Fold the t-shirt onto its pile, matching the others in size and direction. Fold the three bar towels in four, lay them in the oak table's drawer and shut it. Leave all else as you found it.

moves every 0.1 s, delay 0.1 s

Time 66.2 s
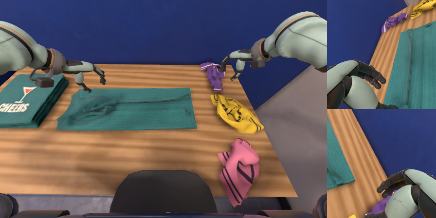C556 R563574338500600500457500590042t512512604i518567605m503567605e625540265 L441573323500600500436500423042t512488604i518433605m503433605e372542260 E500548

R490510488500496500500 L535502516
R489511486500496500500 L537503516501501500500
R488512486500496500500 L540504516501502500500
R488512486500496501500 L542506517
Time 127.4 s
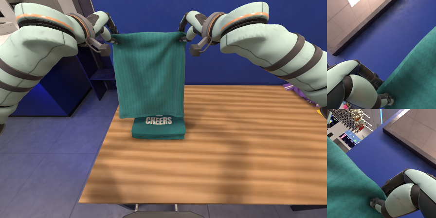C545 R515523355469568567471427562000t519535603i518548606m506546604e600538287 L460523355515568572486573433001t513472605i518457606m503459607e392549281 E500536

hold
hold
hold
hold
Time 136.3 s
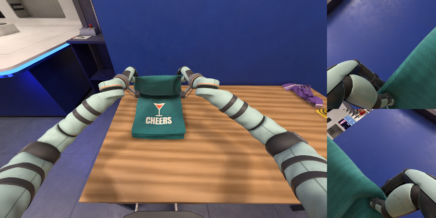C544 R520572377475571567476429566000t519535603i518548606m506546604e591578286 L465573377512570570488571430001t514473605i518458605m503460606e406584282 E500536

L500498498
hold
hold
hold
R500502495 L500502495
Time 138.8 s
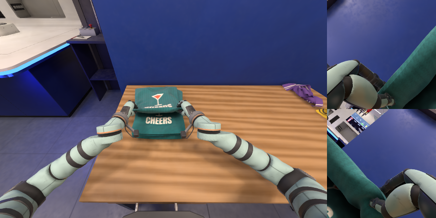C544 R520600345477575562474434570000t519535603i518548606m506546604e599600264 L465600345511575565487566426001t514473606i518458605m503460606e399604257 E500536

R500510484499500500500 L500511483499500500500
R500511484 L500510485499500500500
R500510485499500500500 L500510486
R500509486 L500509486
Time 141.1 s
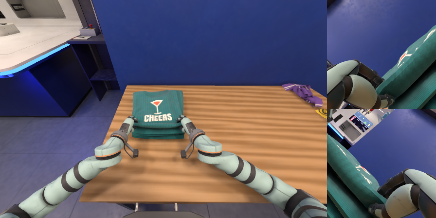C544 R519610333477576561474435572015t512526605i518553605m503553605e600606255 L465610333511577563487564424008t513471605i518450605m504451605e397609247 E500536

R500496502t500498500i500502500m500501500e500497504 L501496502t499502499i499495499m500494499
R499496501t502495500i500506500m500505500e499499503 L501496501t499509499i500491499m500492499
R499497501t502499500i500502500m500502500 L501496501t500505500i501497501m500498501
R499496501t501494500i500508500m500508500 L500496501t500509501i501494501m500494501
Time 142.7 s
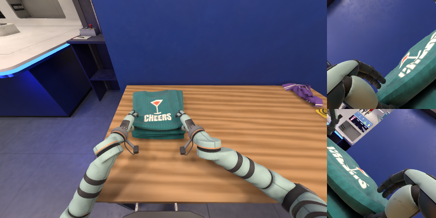C544 R519607334477576560474435572044t513511605i518567605m503568605e599606256 L465607334511577563487564424043t513488605i518433605m503433605e425625232 E500536

R501497485 L499497485
R502497483 L498497484
R503496482 L497496483
R504494481 L495494482
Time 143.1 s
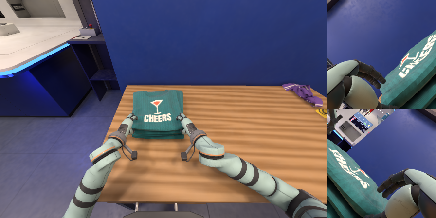C544 R520607327477576561474435572044t513511605i518568605m503568605e601607252 L465607327511577563487564424043t513489605i518433605m503433605e424625227 E500536

R504491482 L494491482
R506490486e508495497 L494490485
R508489491e510492500 L495489489
R509487496e509492500 L494487494
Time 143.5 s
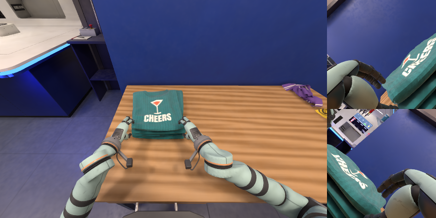C544 R522603321477576561474435572044t513511605i518568605m503568605e605606250 L462603321511577563487564424043t513489605i518433605m503433605e422625223 E500536

R510486497 L491486496
R509486497 L490486497
R509486498500500499500 L490485499e499500508
R508486499 L491483502e550509503
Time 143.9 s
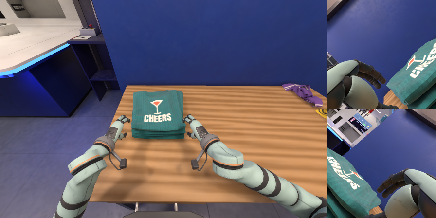C544 R526598320478576560474435572044t513511605i518568605m503568605e608602250 L459598319511577563487564424043t513489605i518433605m503433605e420625225 E500536

R507488499 L491487503e605509495
R505492499 L495495500e586500494
Le536497497
hold
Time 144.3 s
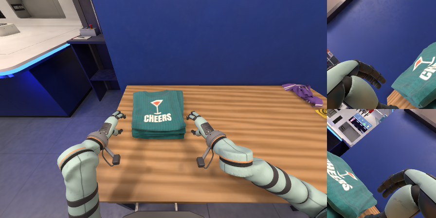C544 R529594320478577560473436572044t513511605i518568605m503568605e610600251 L455594320511577563487564424043t513489605i518433605m503433605e450626224 E500536

hold
hold
hold
hold
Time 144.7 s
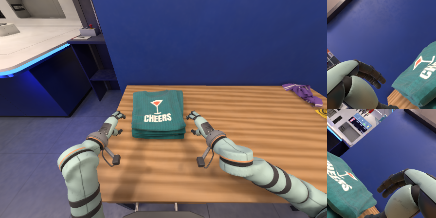C544 R529594320478577560473436572044t513511605i518568605m503568605e610600251 L456594320511577563487564424043t513489605i518433605m503433605e451626224 E500536

R499499500
hold
hold
hold
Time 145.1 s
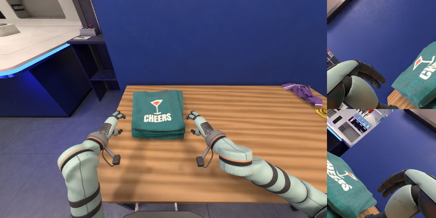C544 R528594320478577560473436572044t513511605i518568605m503568605e610600251 L456594320511577563487564424043t513489605i518433605m503433605e451626224 E500536

hold
L500499499
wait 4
R498494503499499500500 L499498498500504500500
R497490506498499499500 L498497498500507500500e475503506
R496488509497499499500 L496497499500508500500e462503508
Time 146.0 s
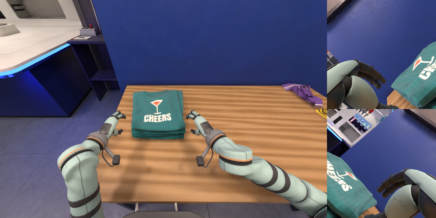C544 R528593321477577559473436572044t513511605i518568605m503568605e609599254 L456594320513577563484564425043t513489605i518433605m504433605e446627225 E500536

R496487511497498499500 L496498500500510500500e455500508
R497486512497498499500 L496498501500511500500e450496508
R497485513496498498500 L496497501499512501500e447492508
R497486515496497498500 L495496501499513500500e447488509
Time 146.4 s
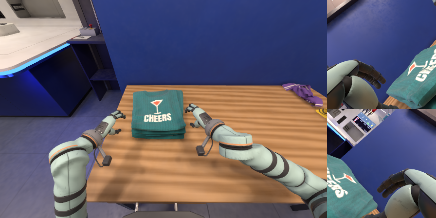C544 R527588326477581555470441575044t513511605i518568605m503568605e609593262 L455593320522577560473564428043t513489605i518433605m504433605e425625228 E500536

R497486517496496498500 L494496502500514500500e454486509
R498485519495496498500 L494495502500514500500
R498484520495496498500 L493494503499514500500
R498486521495496498500 L493493504499515500500
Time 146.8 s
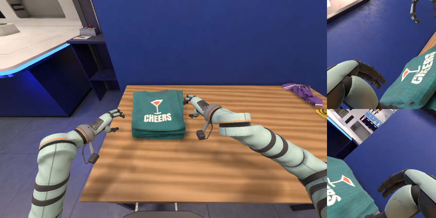C544 R526582334477585547464447577044t513511605i518568605m503568605e608583271 L453592321533578553458563434043t513489605i518433605m504433605e407619232 E500536

R498488521495496497500 L492493504499516500500
R497489522495496497500 L492491505500516500500
R497491521496496497500 L492491505500515500500
R498493512 L495494502500509500500
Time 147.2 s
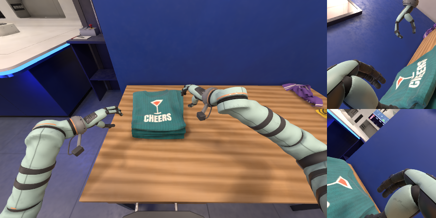C544 R525578344479590539457456578044t513511605i518568605m503568605e606575278 L450589323544579543443562446043t513489605i518433605m504433605e395610238 E500536

R500496503500499500500 L499497500
hold
R501499498500500500500
R500498500 L501497501499501500500
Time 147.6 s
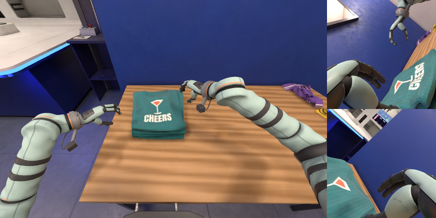C544 R524577346479590538455457578044t513511605i518568605m503568605e605574279 L449588324547579540440562449043t513489605i518433605m504433605e394609239 E500536

R498496510498498499500 L498490512497506503500
R496494520496497497500 L496483525496510507500e488471542
R495493524495496496500 L497478535495511508500e493463553
R496492524495496497500 L499476540494510507500e500460555
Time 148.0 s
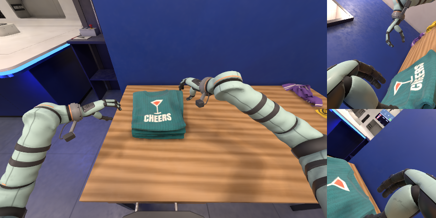C544 R523576353480592533451462578044t513511605i518568605m503568605e601569284 L448584331545584532431555453043t513489605i518433605m504433605e391598255 E500536

R496492522495496497500 L501478539495506508500
R496492521496496497500 L504482536497502508500
R496493520496497497500 L505485535497499507500
R495495520496497497500 L505486534497499507500
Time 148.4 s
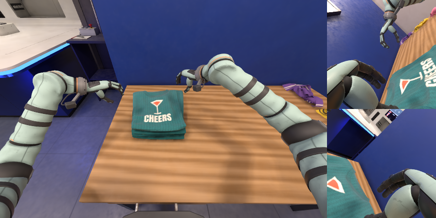C544 R521573362483596524444471578044t513511605i518568605m503568605e594563290 L448576348538590521422543455043t513489605i518433605m504432605e394582273 E500536

R495496520497497497500 L505488533497499507500
R496496519497497497500t500502500i500498500m500498500 L506491532497499506500
R496496517497497498500t500506500i500496500 L507492529498499506500
R496497515497498498500t500502500i500498500 L508493526498499506500
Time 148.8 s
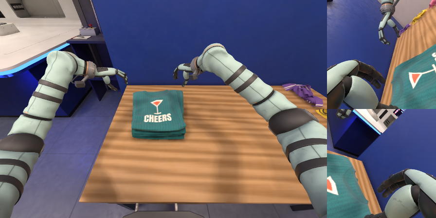C545 R519572371487598517439478576043t513512605i518567605m503567605e584559295 L450572363529594516418533453043t513489605i518433605m504432605e403570286 E500536

R497497514498498498500t500507499i500496500m500498500 L507495524498499505500
R498497511499498498500t500498500i500501500m500499500 L507496520499500504500
R498498505t500498500 L505497511
R499499501500500500500 L502499502
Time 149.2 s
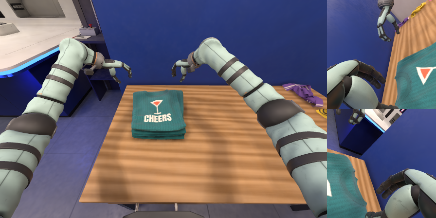C545 R517572377489598513436483575037t513516604i518564605m503565605e577555297 L452570373523596513416526452043t513489605i518433605m504432605e412562292 E500536

hold
hold
R501498498
hold
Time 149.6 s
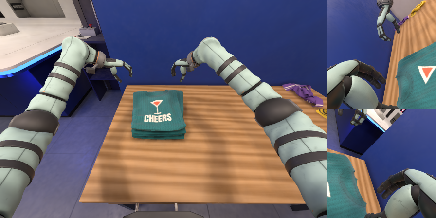C544 R517572378489598513436483575040t513513604i518566605m503565605e577555298 L452570374523596513416526452043t513489605i518433605m504432605e412562292 E500536

hold
hold
L500499498
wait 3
R501501499 L501502499
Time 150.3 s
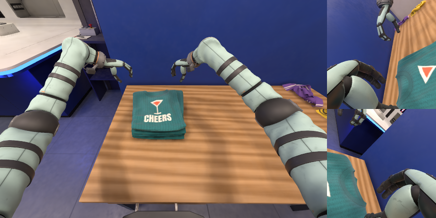C545 R517572378489598513436482575040t513513604i518566605m503565605e577555297 L452571374523596513416526452043t513489605i518433605m504432605e411563292 E500536

R500508499e497512503 L501509499499500500500e503510504
R500517499499500500500e499524506 L501517500e500521506
R501525500e501531508 L500524501e497529507
R501527501e503532507 L500527501e495531505
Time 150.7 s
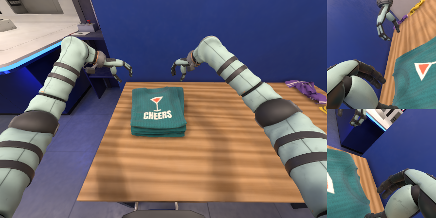C546 R517572374489599512436483575040t513513604i518566605m503565605e578557296 L452572371523597512416526451043t513489605i518433605m504432605e411564290 E500536

R500525500e503530507 L500524499500500500500e494529505
R500520498e503528508 L500519497e494526506
R500517497e503526508 L501517497500500500500e494525506
R501516498e503525508 L501516498e494524506
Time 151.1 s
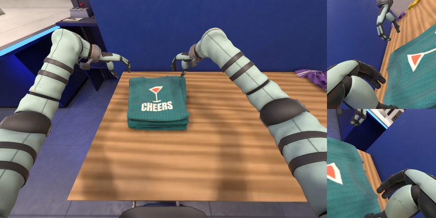C549 R517571368489599512436483575040t513513604i518566605m503565605e581558292 L452570364522597512417525451043t513489605i518433605m504432605e407564285 E500536

R500516498e504524508 L501516498e493523506
R500514498e504522509 L500514498e492521506
R501508497e504519510 L500508497501500500500e492518507
R501499496501500500500e503509506 L500499497e495508505
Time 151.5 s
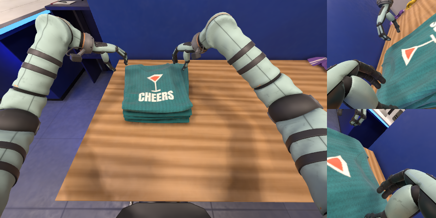C553 R517565360489599513436483575040t513513604i518566605m503565605e584554288 L452564356522597513417525451043t513489605i518433605m504432605e402560280 E500536

R500495497 L500495497e499499502
hold
hold
hold
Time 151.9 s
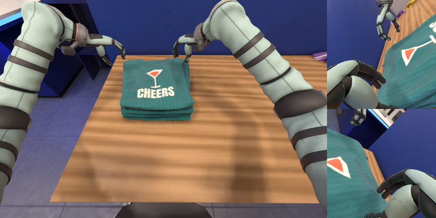C553 R517562360489598514436482575040t513513604i518566605m503565605e584553289 L452561355522597513417526451043t513489605i518433605m504432605e401559280 E500536

B501500500
B508500500
L501499499 B519500500
B527500500
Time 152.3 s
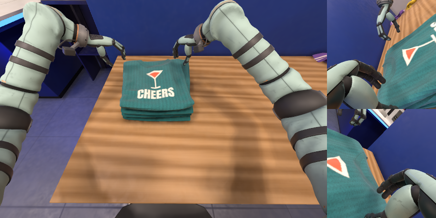C553 R517562360489598514436482575040t513513604i518566605m503565605e584553290 L452561356522597513417526451043t513489605i518433605m504432605e401559282 E500536

B528500500
B521500501
hold
hold
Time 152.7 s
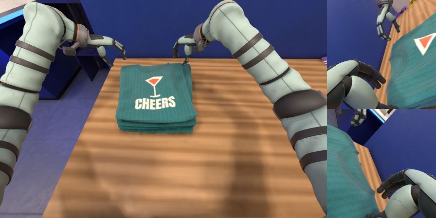C554 R517563358489599512436483575040t513513604i518566605m503565605e584552285 L452562354522597512417525451043t513489605i518433605m504432605e401558276 E500536

hold
hold
hold
hold
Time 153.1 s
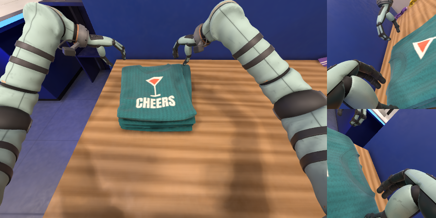C553 R517563360489598513436483575040t513513604i518566605m503565605e584553289 L452562356522597513417526451043t513489605i518433605m504432605e401559280 E500536

hold
hold
hold
hold
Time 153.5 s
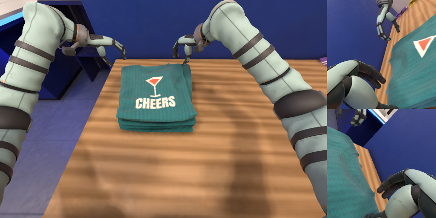C553 R517562360489598513436482575040t513513604i518566605m503565605e584553288 L452561355522597513417526451043t513489605i518433605m504432605e401559280 E500536

R499499502499501500500 L497499501501502497500
R499499503499503499500 L493499502502505494500
R498499503498504498500 L491501503503506493500
R497499504498504498500t500502500i500497500m500498500 L491501503504507492500t500503500i500498500m500498500
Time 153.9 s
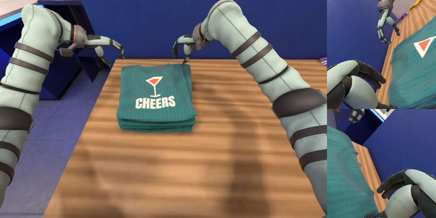C553 R517563361491599511439485578040t513513604i518566605m503565605e582552289 L450562357530594514416533457043t513489605i518433605m504432605e401561279 E500536

R497500505498504498500t500507499i500496500 L491502503504508491500i500497500m500497500
R498502505498505498500t500502500i500498500 L492503503504508490500
R498502505497505498500t500509499i500495500m500497500 L493504504504509489500
R498503504497505498500t500501500i500498500 L495505504504509489500t500502500i500498500m500498500
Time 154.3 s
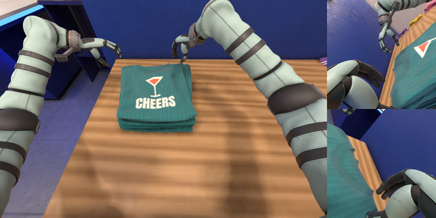C553 R515564364494600508444490582033t513517604i518562605m503563605e578549291 L447563359546587514418548471049t513491605i518430605m503430605e404563280 E500536

R498504504497506498500t500503500i500497500m500499500 L496506503505509489500t500503500i500497500m500497500
R498504503497506498500t501511498i500492499m500495499 L498507502505509489500i500498500m500498500
R498505503498506498500t500499500i500499500m500499500 L502510501503507490500
R498507503498506498500t501510498i500493499m500495499 L505512501502505493500
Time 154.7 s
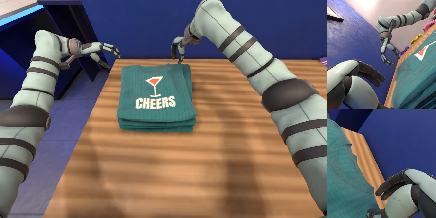C553 R514567366498600504451496587020t513525603i518556605m503559605e574548292 L446567360562577513424564484053t512494605i518428605m503428605e410563283 E500536

R498509502498506499500t499497501i500500501m500499500 L506513500501504494500
R499509501498505499500t500502500i500498500 L507513500501503494500
R500509500498504499500t501515495i499489496m500494498 L508512499501502496500
R500508499499503499500t500498501i500499500m500500501 L508510498
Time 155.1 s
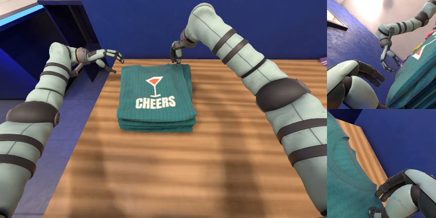C553 R514571367500600500458500591015t513527603i518553604m503557604e571549292 L449574361570571510430570490053t512494605i518428605m503428605e416562286 E500536

R500507499500502500500t500509497i500493498m500497499 L508508498500501500500
R500505499500502500500t499490503i501507502m500501501 L509506498
R500504499m500500501 L509505497500500500500
R500504498500501500500 L508504497
